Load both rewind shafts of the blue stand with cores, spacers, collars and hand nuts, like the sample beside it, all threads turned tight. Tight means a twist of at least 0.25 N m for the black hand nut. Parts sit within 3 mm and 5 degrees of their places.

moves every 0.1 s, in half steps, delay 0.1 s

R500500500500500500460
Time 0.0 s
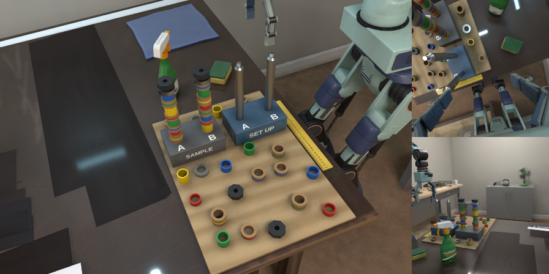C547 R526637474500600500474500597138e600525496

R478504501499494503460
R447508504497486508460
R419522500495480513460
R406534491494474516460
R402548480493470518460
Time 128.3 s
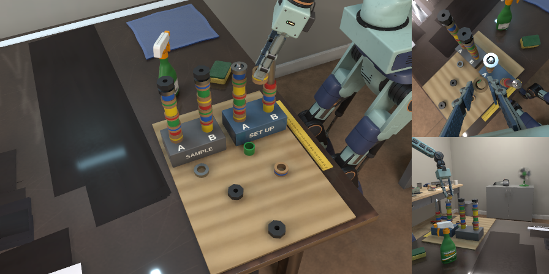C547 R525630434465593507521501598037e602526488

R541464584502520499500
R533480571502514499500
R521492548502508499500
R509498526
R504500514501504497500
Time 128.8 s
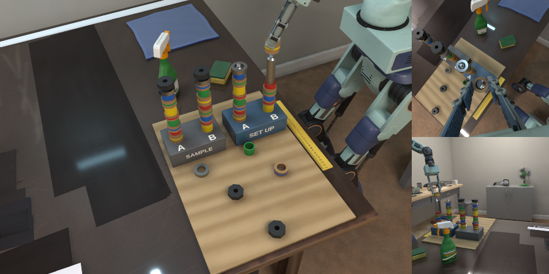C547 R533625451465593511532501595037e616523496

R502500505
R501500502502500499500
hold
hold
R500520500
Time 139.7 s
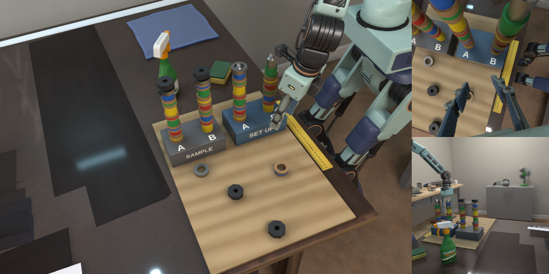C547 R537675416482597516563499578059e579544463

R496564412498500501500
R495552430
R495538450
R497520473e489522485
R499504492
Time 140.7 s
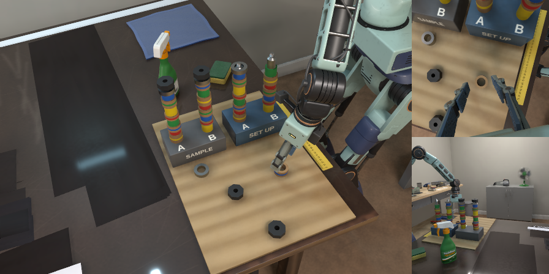C547 R536693402481597516563500578059e572561448

R500534500
R501516502
hold
hold
R500500500500500500475
hold
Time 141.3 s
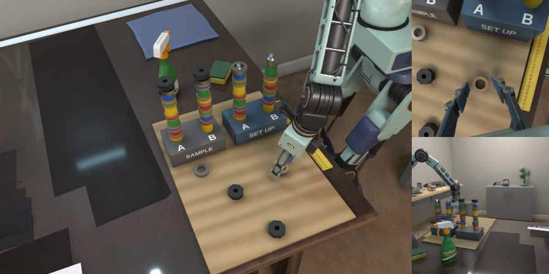C547 R537696402481597515563500578059e572563446

hold
hold
hold
hold
hold
R500500500500500500496
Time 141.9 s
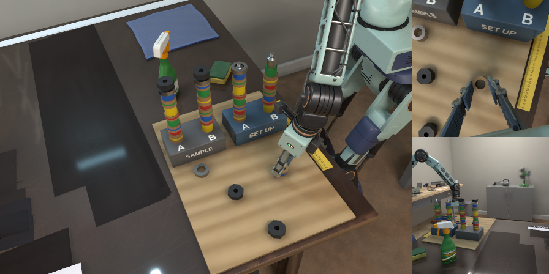C547 R537696402481597515563500578037e571563446

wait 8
R499472507
R498440516
R497418528
R496412537
R496410541e518440562
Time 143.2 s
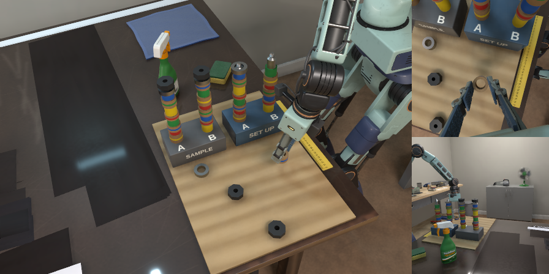C547 R536680407481597515563501578037e575551455

R496412545
R496412545
R497410547
R497412547
R497412547
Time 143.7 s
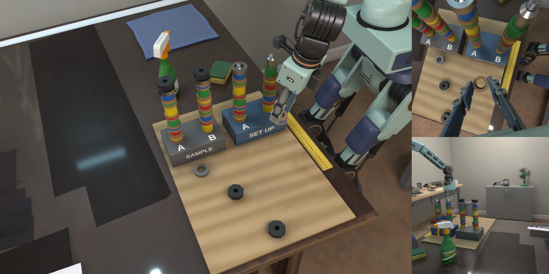C547 R535655420481597515563501578037e584537472

R497412547
R498412549
R496416556
R497426563
R494440575
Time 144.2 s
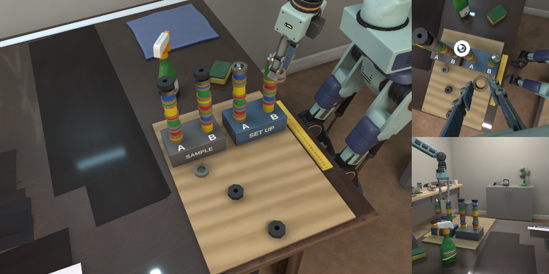C547 R534632435481597515563501578037e598527486

R494458581
R495480574
R495496554
R496502526
hold
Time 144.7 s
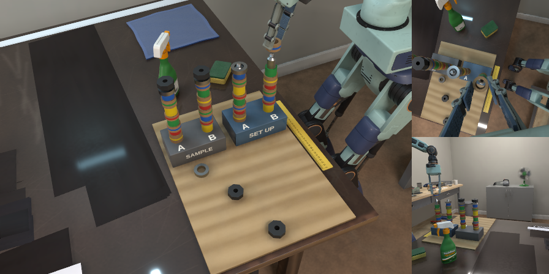C547 R533627451481597515563500577037e607524493

R498500501
hold
R500504500
R499522498
R501542497
R500544500
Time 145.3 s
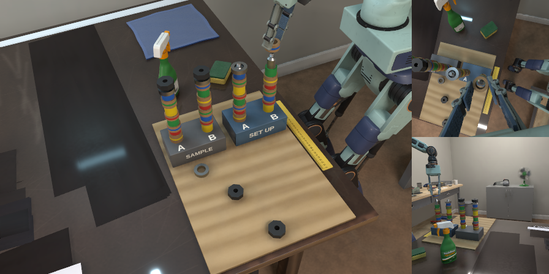C547 R533630451481597515563500577037e605525492

R500534500
R500538500
R500546500
R500530500
hold
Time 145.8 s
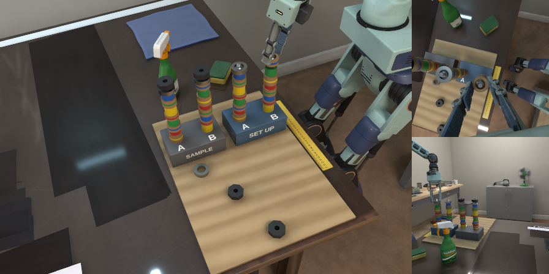C547 R533642451482597516563500577037e600526490

hold
R499500498
hold
R500500500500500500525
hold
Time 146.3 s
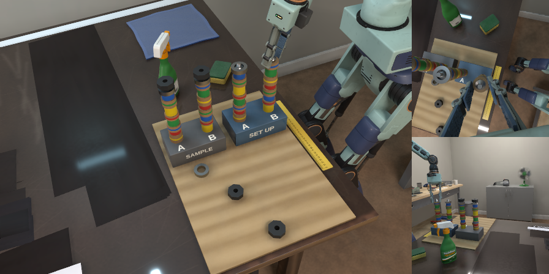C547 R533642451481597516563500577039e600526490

hold
hold
hold
hold
R510506487
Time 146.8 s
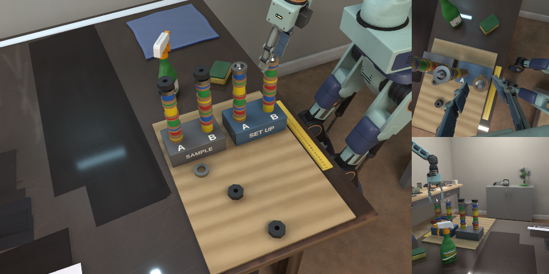C547 R533642451481597515563500577063e600526490

R526518465
R527534442
R510548428
R482554425e433534451
R456554430e424542451
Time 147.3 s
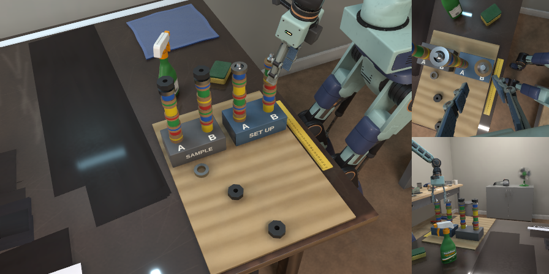C547 R535652436481597516563499577062e590531481

R437550440
R427548449
R419546455
R417546460
R413546462
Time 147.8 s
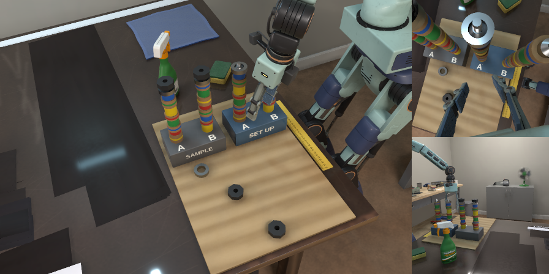C547 R518664422482597516563499577062e571547467

R414544463
R414546463
R414550463e447582473
R419554464
R419554466
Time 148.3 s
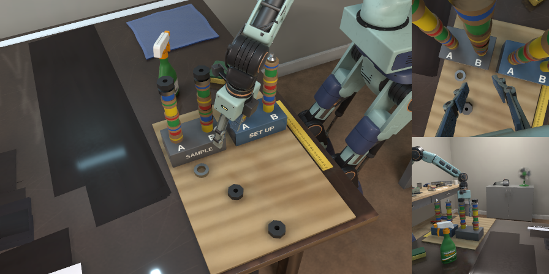C547 R495677411482597516563499577062e556569458

R429548468
R445538474
R464522483
R482508495
hold
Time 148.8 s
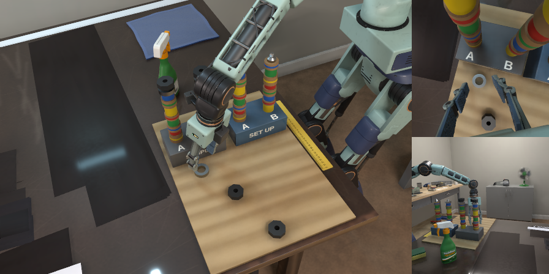C547 R481687404482597516563499577062e551588452

R498498501498500501500
hold
R498514501
R497540499
R497552499
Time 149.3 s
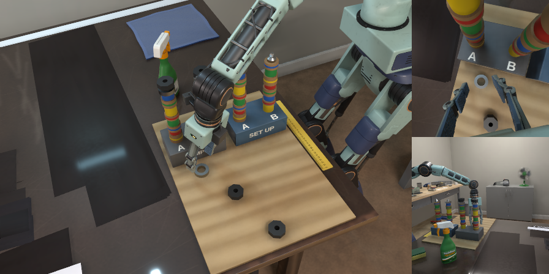C547 R481689404481597515563500578062e550590452

R500544500
R500526500
hold
hold
R502500499500500500475
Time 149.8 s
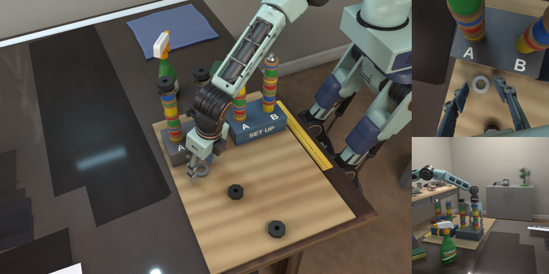C547 R481698404481597515563500578062e550594451

hold
hold
hold
hold
hold
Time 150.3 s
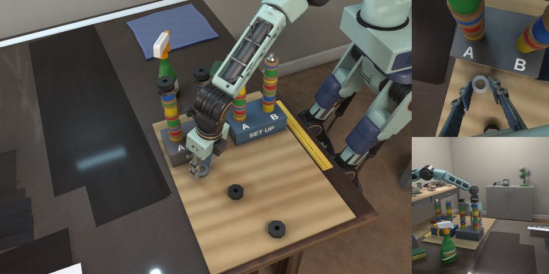C547 R481698404481597515563500578041e550594451

R500500500500500500494
hold
hold
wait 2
R509470505500494500500
R521440508500488500500
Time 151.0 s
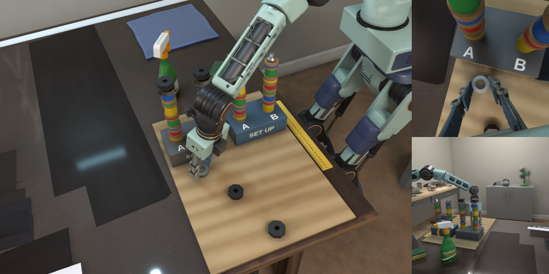C547 R482694405481597515561500580041e550591452

R534418513498484501500e516402532
R548416520500484500500e524396540
R556412523502482499500
R560414526501482497500
R559420529501484497500
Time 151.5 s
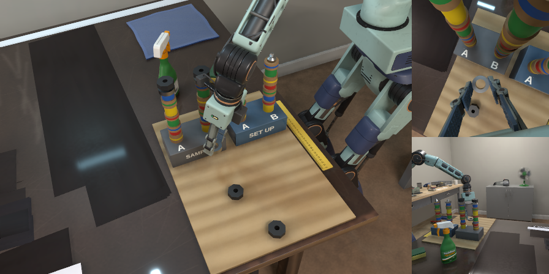C547 R496671411478597510546501589041e558563462

R559420531502484499500
R560422533502482499500
R558422533501482497500
R556422539501482497500
R556422543501482497500
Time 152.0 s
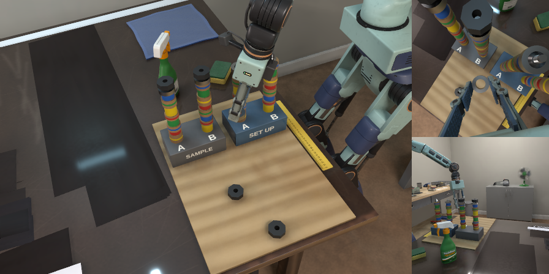C547 R511651420476597507532501595041e574541476

R556424548502480499500
R553426551502478499500
R550432559501478497500
R547440567501478497500
R545454577502478499500
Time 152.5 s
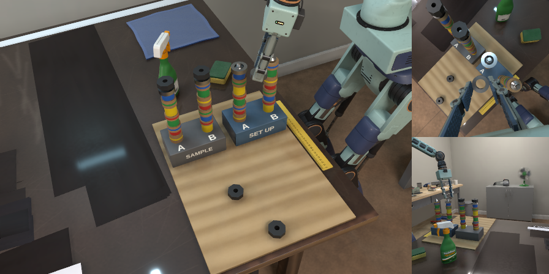C547 R526631438475597502510501599041e597527491

R541468583502478499500
R533484571501482497500
R524494550501490497500
R511500526502496499500
R504500509
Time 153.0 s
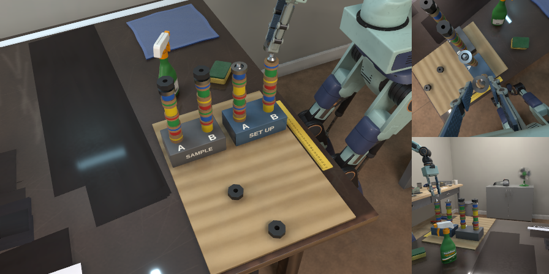C547 R533628452475597499499501600041e615523497

hold
hold
R499522498
R499544498499500498500
R499546498
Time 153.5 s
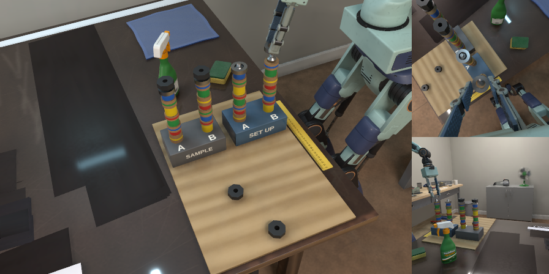C547 R533633452476597500499500600041e612523497

R500536500500500500500
R503520501
hold
R499500498
hold
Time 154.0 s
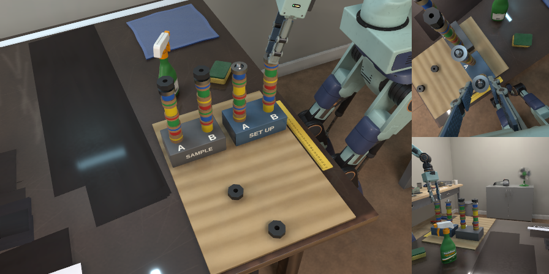C547 R533638452476597500499500600041e609524496

hold
R500500500500500500520
hold
hold
hold
hold
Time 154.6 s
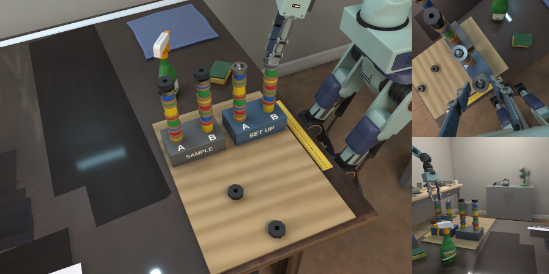C547 R533638452476597500499500600061e609524496

hold
R504502498
R528510494500496500500
R554522485500492500500
R564534461500488500500
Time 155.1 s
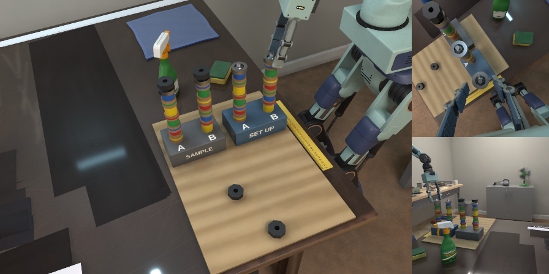C547 R539641450476597499496500600061e612523496

R553544437500484500500
R531548421500484500500
R510546413500484500500
R492544407499486498500e408528460
R482542405499486498500e409534452
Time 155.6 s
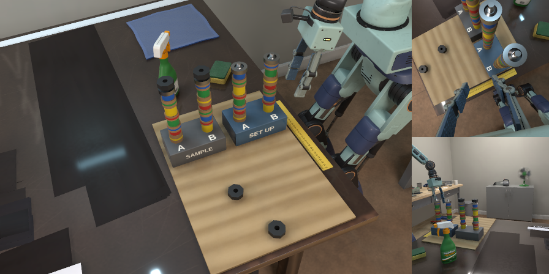C547 R546654426477597496480499598061e597527488

R474540406498486501500e418540447
R471540410498486501500
R469540409498486501500
R468538412498486501500
R467538410498484501500
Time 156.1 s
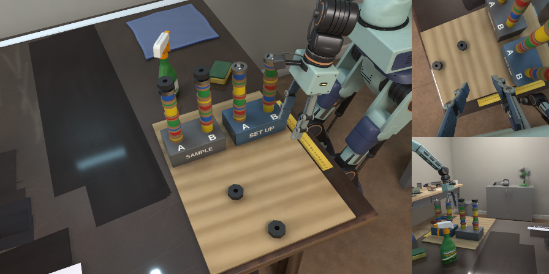C547 R539664403478597493469499595061e577541472

R468538412498484501500
R470540413496482502500
R472542412496482502500
R474544411498480501500
R475546408499480503500
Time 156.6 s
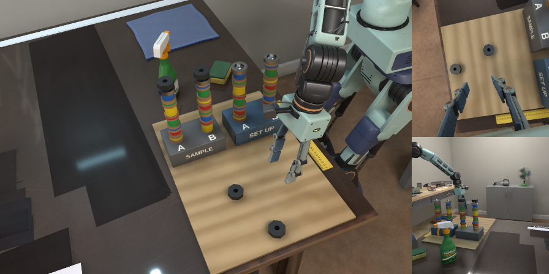C547 R531676378480597489453500588061e566559456

R480546410499478503500e476580450
R484544413498478501500
R485536430496482502500
R491524449496486502500
R495510474
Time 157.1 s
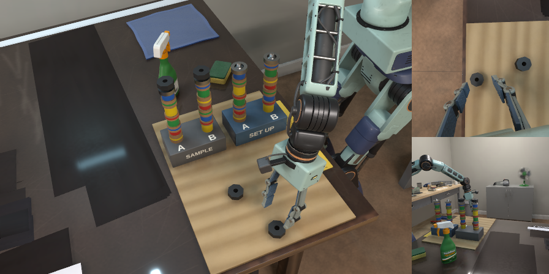C547 R528687358481597486438500579061e562579444

hold
hold
hold
hold
R501528497500498500500
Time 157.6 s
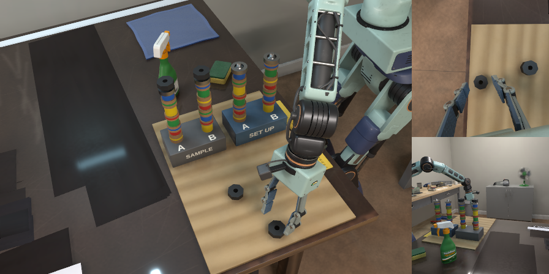C547 R528687357481597485438500578061e562580443

R501554497
R501554497500498500500
R499536498
R500516500
R500506500
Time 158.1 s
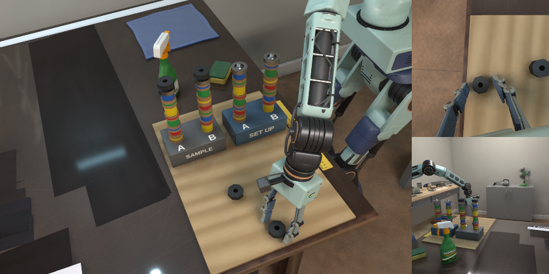C547 R528698356481597485437500578061e561586441

hold
R500500500500500500460
R500500500500500500460
R500500500500500500460
R500500500500500500460
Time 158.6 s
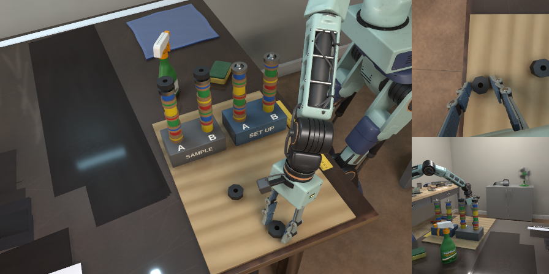C547 R528698356481597484437500577043e561586441

R500500500500500500490
R500500500500500500490
R500500500500500500490
hold
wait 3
R499470512500488500500
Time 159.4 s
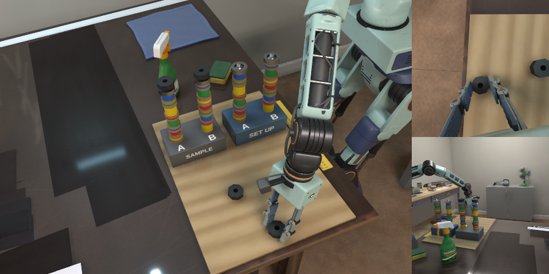C547 R528697356482597484436500577042e561586441

R494440527500476500500
R490424546500470500500
R489424559500466500500e472438580
R487424569502464499500
R485426574501464497500
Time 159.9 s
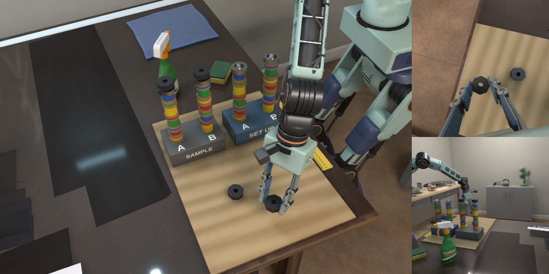C547 R525679369485597480418500557042e556570459

R484428577501464497500
R484430579502464499500
R483430580500462500500
R483432580500462500500
R483434580502464499500e493482588
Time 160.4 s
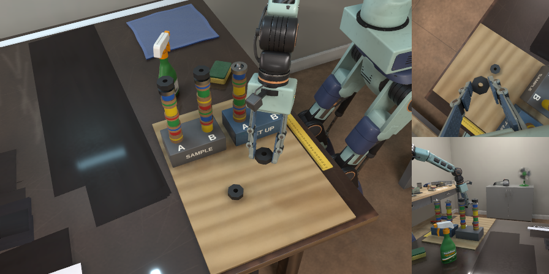C547 R520658393494597476402499522042e553557484

R483434580502464499500
R481434581501464497500
R483436580501464497500
R483438580500462500500
R482440582500462500500
